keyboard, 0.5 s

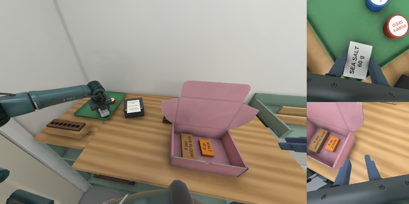R 420 296 182, -26 79 56, 91 0 42, 33. L -314 434 494, -22 92 32, 81 -2 59, 49. Base. Camera 470, 0 60 80, 100 0 0

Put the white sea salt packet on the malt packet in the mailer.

L> d41 r85 s32 e3 x3
